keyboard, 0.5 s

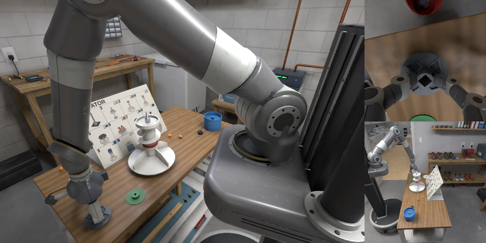R -299 574 400, -1 100 1, -59 -2 81, 23, tips 0 -25 175, 30 119 162, 0 22 178, -30 113 167. Base. Camera 605, -1 49 87, 100 1 0

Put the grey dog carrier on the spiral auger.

> d10 r85 w19 e3 x15 thumb 0 1 0 index 0 -12 8 middle 0 -3 -1 ring 0 -7 5
